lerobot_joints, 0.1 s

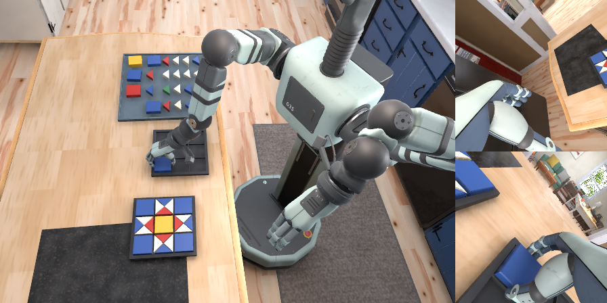R joints 126 -10 8 113 27 18 45, 531 -200 30, 3 1 -100, 86 -51 2, 52, tips 13 5 105, 20 69 105, 5 70 105, -9 36 47. L joints 172 45 46 104 73 -26 -39, 474 283 412, -1 0 -100, -100 0 1, 81, tips 13 10 103, 18 -89 104, 3 -89 105, -11 -90 102. Torso joints 828. Base. Camera 760 390 1021, -38 -42 -82, -82 57 8
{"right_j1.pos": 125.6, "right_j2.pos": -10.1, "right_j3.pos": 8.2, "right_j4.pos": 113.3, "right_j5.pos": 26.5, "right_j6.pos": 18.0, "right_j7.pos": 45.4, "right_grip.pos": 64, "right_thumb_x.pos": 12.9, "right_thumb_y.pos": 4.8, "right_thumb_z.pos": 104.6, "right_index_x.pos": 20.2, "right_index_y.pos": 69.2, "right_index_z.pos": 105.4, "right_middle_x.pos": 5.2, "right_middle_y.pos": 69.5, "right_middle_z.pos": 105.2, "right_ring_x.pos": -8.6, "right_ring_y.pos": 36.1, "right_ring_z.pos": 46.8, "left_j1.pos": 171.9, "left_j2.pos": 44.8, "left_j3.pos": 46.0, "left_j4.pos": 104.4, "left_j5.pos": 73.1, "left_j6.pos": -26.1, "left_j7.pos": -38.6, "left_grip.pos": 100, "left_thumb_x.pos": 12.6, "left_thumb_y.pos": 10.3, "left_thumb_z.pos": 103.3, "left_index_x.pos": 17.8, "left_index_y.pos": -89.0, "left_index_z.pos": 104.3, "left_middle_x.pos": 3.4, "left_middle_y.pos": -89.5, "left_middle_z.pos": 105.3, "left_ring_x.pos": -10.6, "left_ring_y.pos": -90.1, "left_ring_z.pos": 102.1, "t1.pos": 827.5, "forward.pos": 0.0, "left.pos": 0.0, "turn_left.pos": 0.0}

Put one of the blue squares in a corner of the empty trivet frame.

{"right_j1.pos": 125.5, "right_j2.pos": -10.0, "right_j3.pos": 8.2, "right_j4.pos": 113.2, "right_j5.pos": 26.4, "right_j6.pos": 17.9, "right_j7.pos": 45.3, "right_grip.pos": 46, "right_thumb_x.pos": 12.9, "right_thumb_y.pos": 5.8, "right_thumb_z.pos": 104.6, "right_index_x.pos": 20.2, "right_index_y.pos": 69.2, "right_index_z.pos": 106.4, "right_middle_x.pos": 5.2, "right_middle_y.pos": 69.5, "right_middle_z.pos": 106.2, "right_ring_x.pos": -8.5, "right_ring_y.pos": 35.7, "right_ring_z.pos": 47.1, "left_j1.pos": 172.9, "left_j2.pos": 44.7, "left_j3.pos": 46.0, "left_j4.pos": 104.4, "left_j5.pos": 73.1, "left_j6.pos": -26.1, "left_j7.pos": -38.6, "left_grip.pos": 100, "left_thumb_x.pos": 12.6, "left_thumb_y.pos": 10.3, "left_thumb_z.pos": 103.3, "left_index_x.pos": 17.8, "left_index_y.pos": -89.0, "left_index_z.pos": 104.3, "left_middle_x.pos": 3.4, "left_middle_y.pos": -89.5, "left_middle_z.pos": 105.3, "left_ring_x.pos": -10.6, "left_ring_y.pos": -90.1, "left_ring_z.pos": 102.1, "t1.pos": 827.4, "forward.pos": 0.0, "left.pos": 0.0, "turn_left.pos": 0.0}
